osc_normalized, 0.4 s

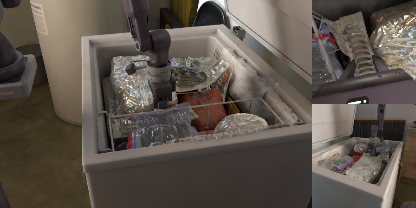R 492 112 716, 0 -2 -100, -1 100 -2, 57. Camera 335 -671 1292, 15 82 -55, 98 -19 -2

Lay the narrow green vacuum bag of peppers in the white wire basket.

[0.002, 0.002, 0.019, 0.039, 0.002, -0.001, 0.14]
